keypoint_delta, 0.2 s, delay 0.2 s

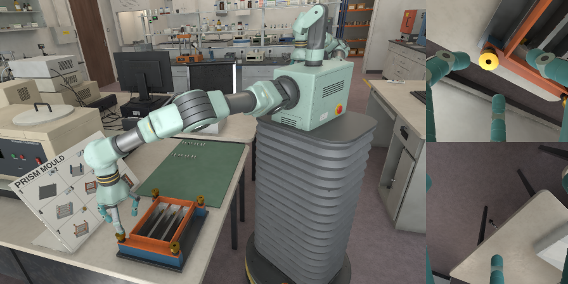R 441 319 1379, 0 100 0, -99 0 12, 142, tips 0 -82 147, 71 41 147, -71 41 147. L -321 553 601, 0 100 0, 71 0 71, 68, tips 0 44 146, 34 -22 146, -37 -19 146. Base. Camera 692, -3 44 90, 100 6 0

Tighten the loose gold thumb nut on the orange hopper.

R500500500501500500501500500 L550438551477499525527499477t500501501i505500500m498497500 B500500500
